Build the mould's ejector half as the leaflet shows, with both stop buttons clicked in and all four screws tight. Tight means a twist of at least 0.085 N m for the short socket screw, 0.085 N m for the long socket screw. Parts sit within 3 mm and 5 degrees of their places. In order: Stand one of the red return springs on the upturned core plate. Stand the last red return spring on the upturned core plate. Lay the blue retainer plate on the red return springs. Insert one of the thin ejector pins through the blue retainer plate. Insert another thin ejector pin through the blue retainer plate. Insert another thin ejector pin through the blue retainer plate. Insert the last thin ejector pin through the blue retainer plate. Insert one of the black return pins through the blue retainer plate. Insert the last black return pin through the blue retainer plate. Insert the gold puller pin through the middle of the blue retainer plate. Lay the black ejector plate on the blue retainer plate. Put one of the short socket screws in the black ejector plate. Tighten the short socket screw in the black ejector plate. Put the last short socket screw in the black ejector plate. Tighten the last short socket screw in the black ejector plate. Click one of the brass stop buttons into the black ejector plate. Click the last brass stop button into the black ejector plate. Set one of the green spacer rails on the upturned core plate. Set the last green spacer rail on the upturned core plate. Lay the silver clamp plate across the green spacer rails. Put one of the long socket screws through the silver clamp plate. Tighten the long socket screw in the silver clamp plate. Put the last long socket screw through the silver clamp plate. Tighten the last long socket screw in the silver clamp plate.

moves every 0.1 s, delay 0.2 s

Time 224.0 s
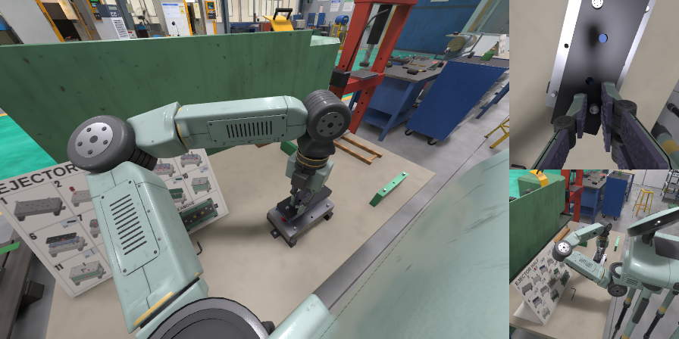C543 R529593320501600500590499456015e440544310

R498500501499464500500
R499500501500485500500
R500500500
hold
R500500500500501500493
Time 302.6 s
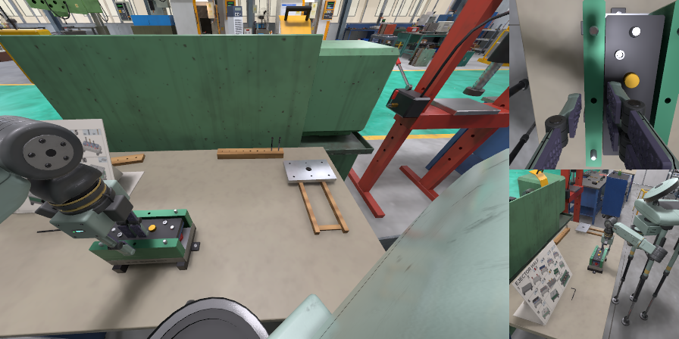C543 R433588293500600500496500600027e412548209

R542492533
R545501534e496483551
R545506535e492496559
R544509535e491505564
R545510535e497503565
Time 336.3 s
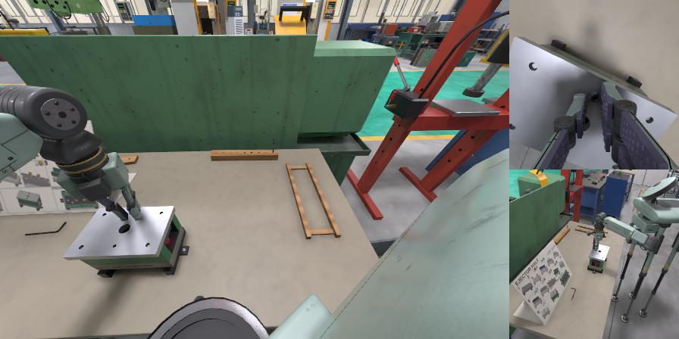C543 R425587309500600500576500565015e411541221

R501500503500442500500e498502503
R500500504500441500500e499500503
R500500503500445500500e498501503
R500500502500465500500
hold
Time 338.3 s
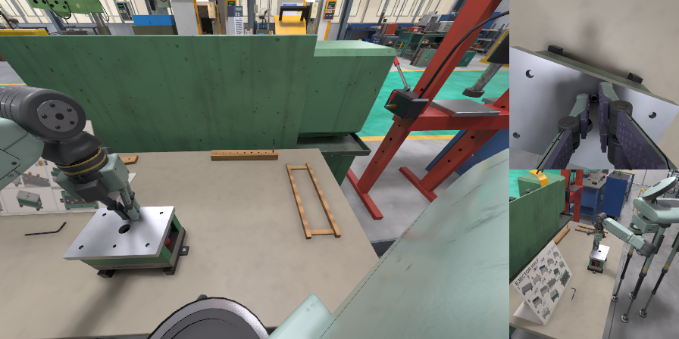C543 R424587308500600501599500516009e407550223

R497500500500558501500e500500501
R497500501500558501500e500499501
R497500501500558500500e501497501
R497500502499560500500e498503503
R498500502499560500500e499500504
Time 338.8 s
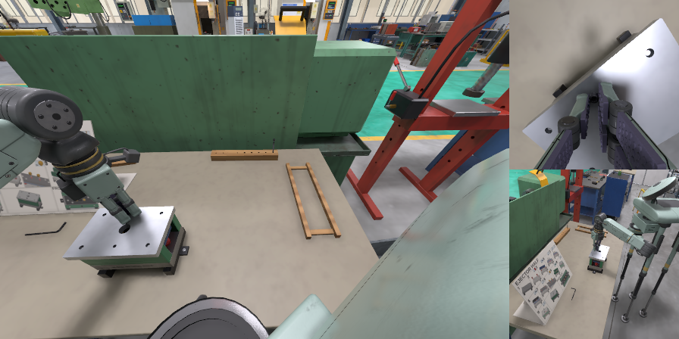C543 R423587309500600501564501423009e407549223

R498500503500559500500e500498502
R499500503500558500500e499500502
R500500503500560501500e500498503
R500500503500556501500e499501504
R500500501500535500500
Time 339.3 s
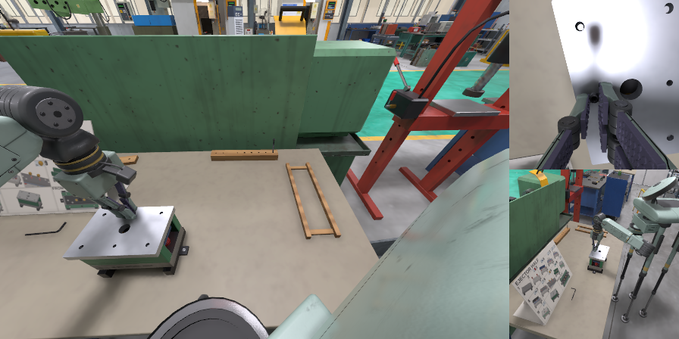C543 R422587310500600500463500407009e407550225

R499500501500514500506
R499500500
R499500500500495501500
R499500499500476500500
R499500498500455500500e511477489
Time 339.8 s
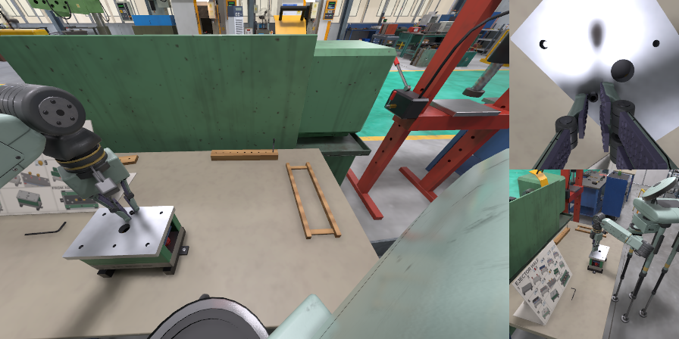C543 R422587311500600500438500422015e406550226

R499500497501444500500
R500499497501441500500e511481490
R501500496500440500500e506491493
R501500497500440500500e502498496
R501500497500441500500e499503498
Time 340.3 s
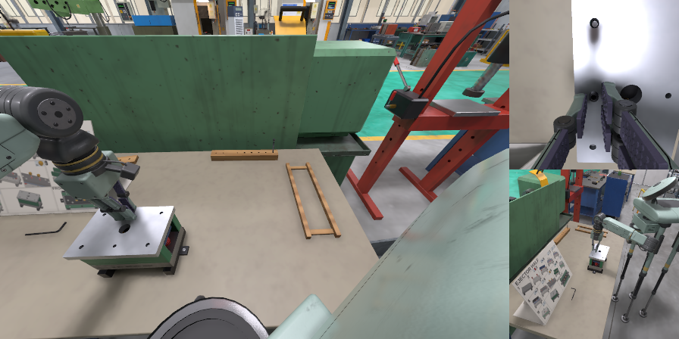C543 R422587309500600500526500404015e411541221

R502500498500441500500e500501498
R503500498500441500500e501499498
R503500499500441500500e499502499
R503500499500441500500e499502500
R503500500500441500500e501498500
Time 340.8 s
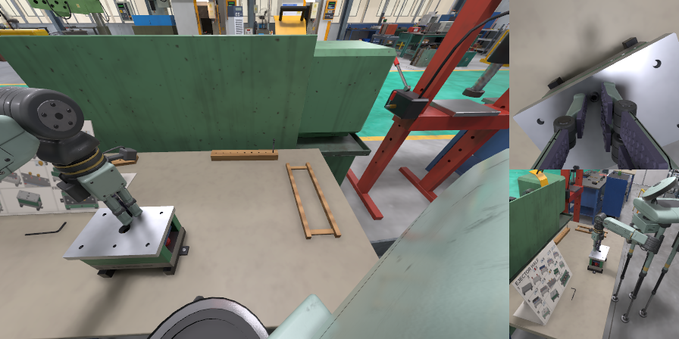C543 R423587308500600500597500476015e411542220

R503500501500440500500e500499501
R503500501500442500500e498502503
R503500502500442500500e500499503
R502500502500441500500e500499503
R502500503500442500500e498502504
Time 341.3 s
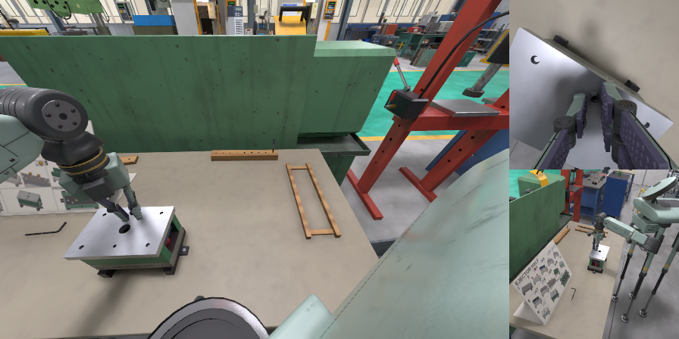C543 R425587309500600500568500573015e411541221

R501500503500440499500e499500503
R500500503500440500500e500498503
R500500503500444500500e497503504
R500500502500466500500e496507504
R499500501500486500500
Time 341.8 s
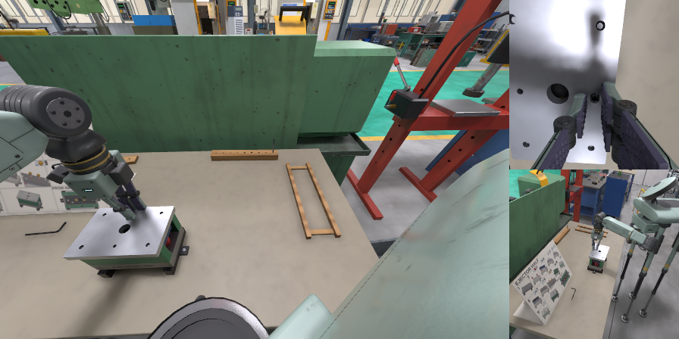C543 R425587310500600500472500596015e410542223

hold
hold
R500500500500501500493
R500500500500505500500
R500500499500524500500
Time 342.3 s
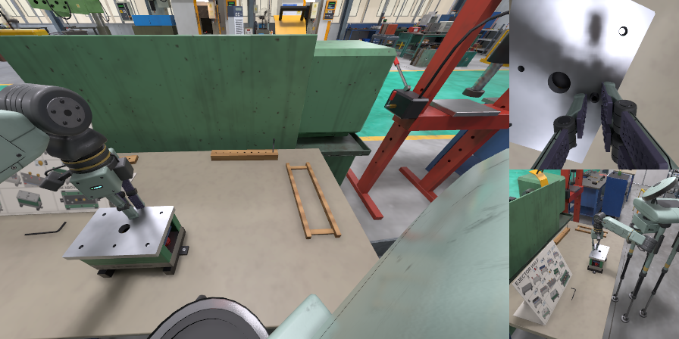C543 R425587310500600500460500592015e410542223

R501501498500545500500
R500501497500556500497e492518502
R500500497500558500500e494514501
R499500497500559500497e498505498
R498500497500559500500e501499496
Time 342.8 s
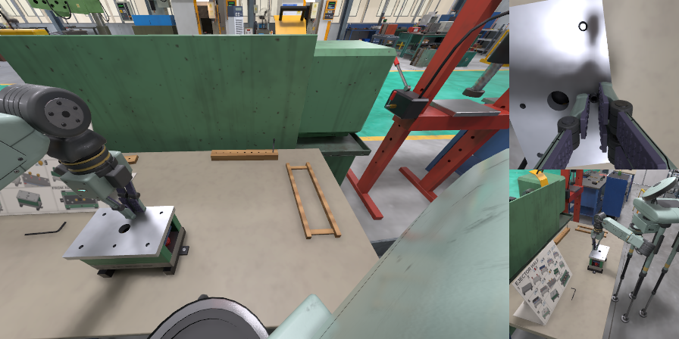C543 R425587310500600500533500594009e407549224

R498501497500559500500e502498496
R497500498499560500500e501500497
R497500498499558500500e502497498
R497500499500559500500e499503499
R497500499500559500500e500500499
